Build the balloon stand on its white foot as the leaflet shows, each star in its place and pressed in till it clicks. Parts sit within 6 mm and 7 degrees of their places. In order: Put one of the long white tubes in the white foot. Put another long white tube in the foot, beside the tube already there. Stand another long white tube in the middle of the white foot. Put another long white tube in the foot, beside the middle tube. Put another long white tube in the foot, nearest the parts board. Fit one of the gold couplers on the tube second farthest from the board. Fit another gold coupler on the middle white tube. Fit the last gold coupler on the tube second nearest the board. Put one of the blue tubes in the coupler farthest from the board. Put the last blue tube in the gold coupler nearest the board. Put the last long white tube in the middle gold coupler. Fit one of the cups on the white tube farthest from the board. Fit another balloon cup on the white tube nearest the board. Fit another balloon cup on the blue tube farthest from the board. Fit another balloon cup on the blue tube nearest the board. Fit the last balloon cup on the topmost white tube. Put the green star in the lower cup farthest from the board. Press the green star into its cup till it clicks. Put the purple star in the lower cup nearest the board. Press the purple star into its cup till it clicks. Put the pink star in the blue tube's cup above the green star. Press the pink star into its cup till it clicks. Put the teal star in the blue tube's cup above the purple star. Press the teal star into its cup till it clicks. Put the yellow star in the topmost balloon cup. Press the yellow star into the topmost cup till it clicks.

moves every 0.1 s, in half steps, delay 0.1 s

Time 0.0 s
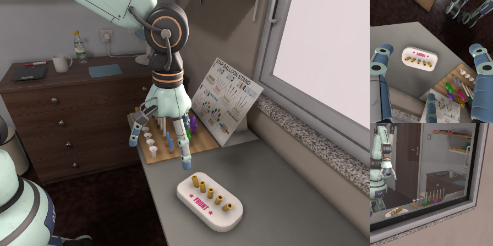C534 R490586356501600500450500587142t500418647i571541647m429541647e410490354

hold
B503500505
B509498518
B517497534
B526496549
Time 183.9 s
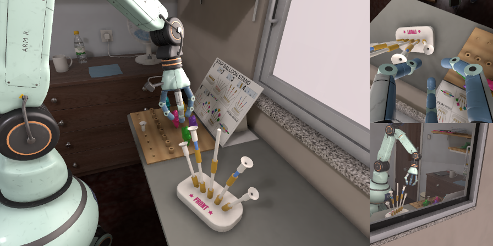C534 R494603412516596477488525596042t500471647i526515646m475514646e431491381

R451544578511512506500
R451546578511512506500
R451546578511512506500
R451544578513512506500
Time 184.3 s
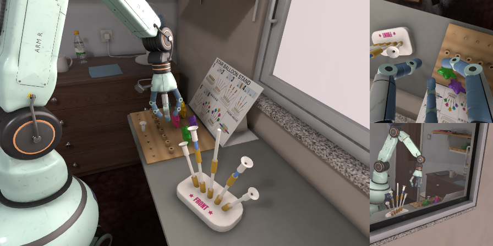C534 R484612427512598482494519598042t500471647i526515646m475514646e434494388

R453544578513512506500
R451544578513512506500
R451542578513514506500
R451544578511512506500
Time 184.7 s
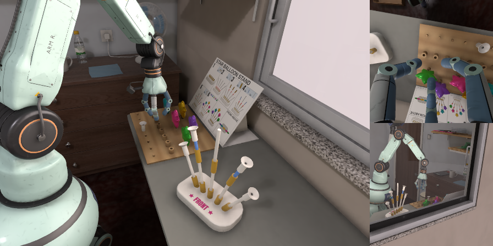C534 R473621444507599489503511599042t500471647i526515646m475514646e436499397

R451546578512510504500
R450546580512510504500
R453548576509510505500
R460550567507508505500
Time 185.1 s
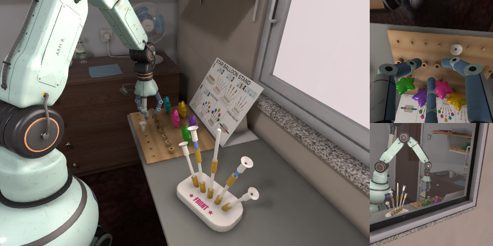C534 R462631461503600496511504599042t500471647i526515646m475514646e436505408

R468550554508506503500
R479546535506504501500
R489538519506504501500
R497520506
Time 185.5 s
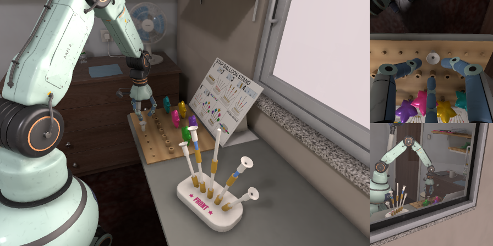C534 R454642473501600500516500599042t500471647i526515646m475514646e436514420

R500508500
hold
R500500500
R500502500
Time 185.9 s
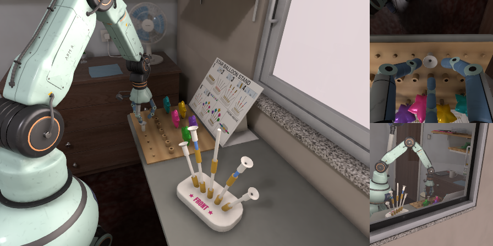C534 R454644473500600501517499599042t500471647i526515646m475514646e437514420

R500514500
R500528500
R500538500
R500544500
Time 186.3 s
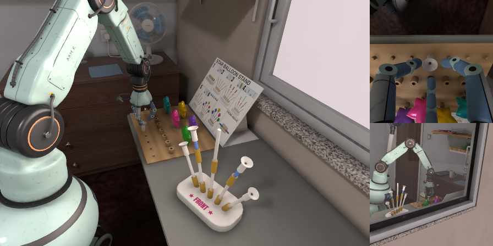C534 R454650473500600501517499599042t500471647i526515646m475514646e438518423

R500540500
R500530500
R500516500
hold
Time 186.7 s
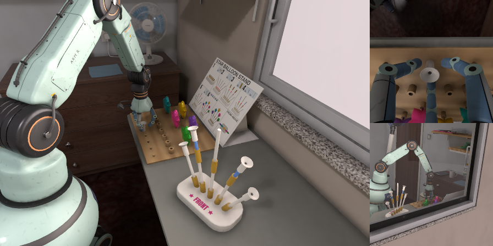C534 R454656473500600501517499599042t500471647i526515646m475514646e439521426

hold
Rt500505500i496498500m504498500
hold
Rt500505500i496498500
Rt500505500i496498500m504498500
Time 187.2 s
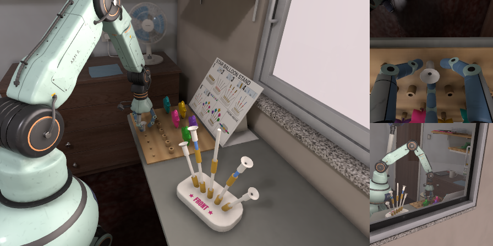C534 R454656473500600501517499599036t500475647i523513646m478513646e439522426

Rt500505500i496498500m504498500
Rt500505500i496498500m504498500
Rt500505500i496498500m504498500
Rt500505500i496498500m504498500
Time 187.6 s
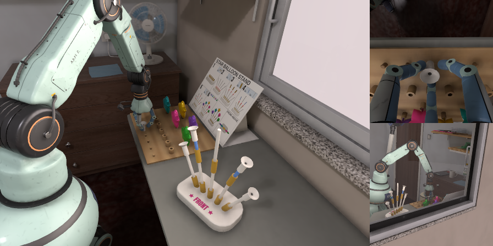C534 R454656473500600501517499599025t500481647i519511646m482511646e439522426

Rt500503500i496498500m504497500
R500500500t500499500i496497500m504497500
Ri496497500m504497500
Ri496497500m504498500
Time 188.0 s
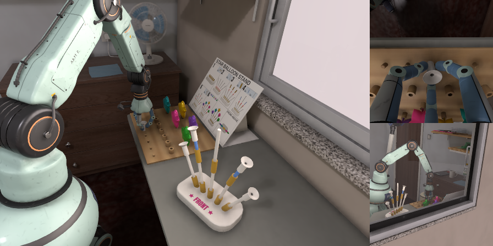C534 R454656473500600501517499599017t500484647i514509647m486508647e439522426

Ri495498500m502499500
Rt500504498i497499498m503498498
Rt500508497i493497496m507496496
Rt500511495i490494493m511494493
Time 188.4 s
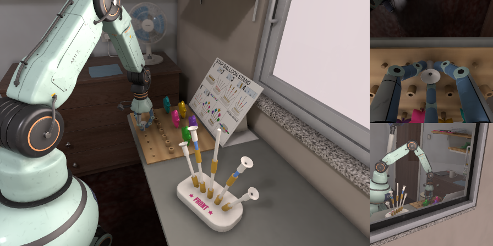C534 R454656473500600501517499599014t500482647i512507647m488507647e439522426

Rt500509496
hold
hold
R500482500
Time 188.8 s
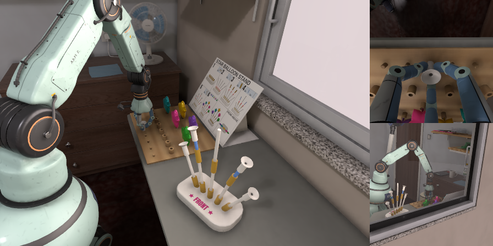C534 R454656473500600501517499599011t500484646i511507646m489506646e439522426

R502462498
R508450489498498502500
R515444478498496502500
R530440458500496500500
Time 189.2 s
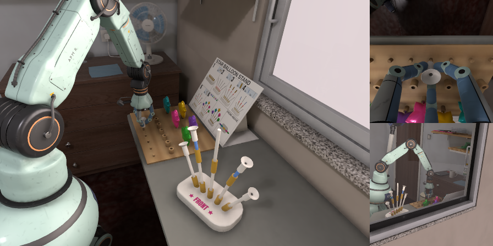C534 R455648472500600501516499599011t500484646i511507646m489507646e438515420

R543440441500494500500
R548440430498494500500
R551440426498494500500
R553440425498492500500
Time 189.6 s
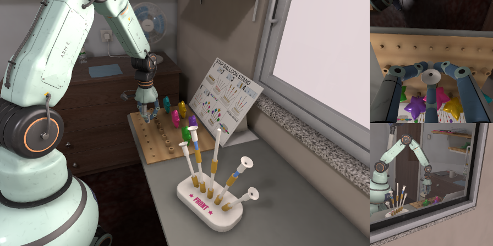C534 R463636461500600501513499599011t500484646i511507646m489507646e439507410

R551442426498490500500
R551442424498490500500
R553442425498490500500
R553442425498490500500
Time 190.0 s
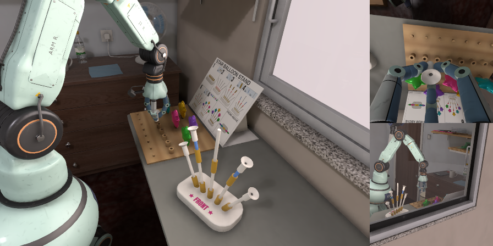C534 R476622442500600501505499600011t500484646i511507646m489507646e437497392

R553440425498490500500
R551442424498490500500
R551442424498490500500
R551442424498490500500
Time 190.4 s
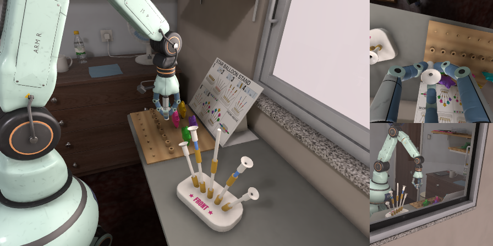C534 R486610428500600501498499600011t500484646i511507646m489507646e434493384

R553440423498490498500
R553442425498490498500
R551444424498490500500
R551444424498492500500
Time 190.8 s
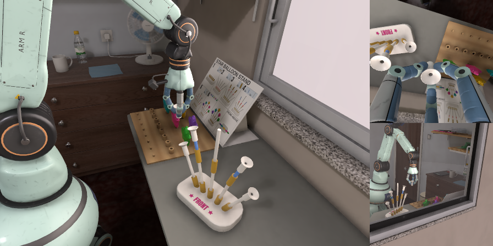C534 R498596409500600501490499599011t500484646i511507646m489507646e430490375

R553444425498492500500i492493495m509495495
R553444423498492500500
R554446421498492500500
R554450421498492500500
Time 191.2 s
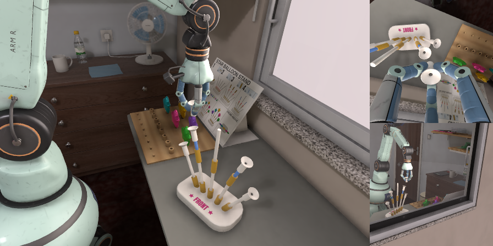C534 R509584392500600501484499599011t500484646i511506646m490507646e431489372

R551456424498494500500
R543468437498496500500
R533482450
R523502467498498498500
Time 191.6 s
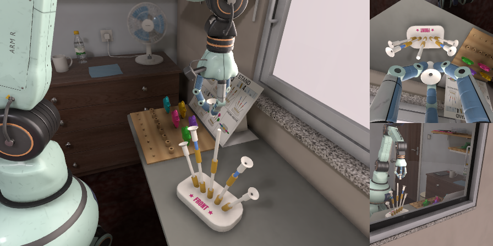C534 R519576379500600501480499598011t500484646i511506646m490507646e435490371

R510516483
R505514493
R500506498
R500502500
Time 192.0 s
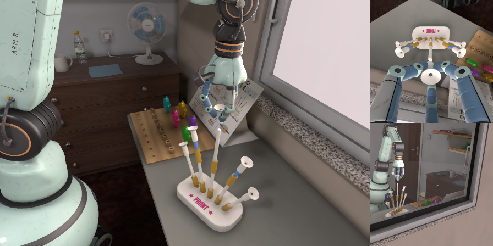C534 R522577374501600500479500598011t500484646i511506646m490507646e438491370

hold
hold
R502506500499500504500
R502512502501500506500
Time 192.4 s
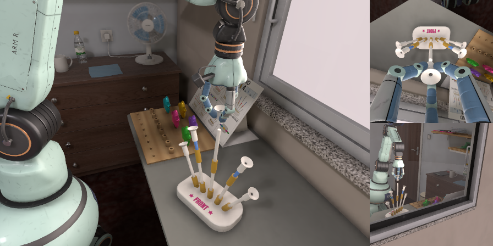C534 R522577374501600500479500598011t500484646i511506646m490507646e438491370

R504514503503500507500
R504512501503500507500
R502512500
R502514500502500502500
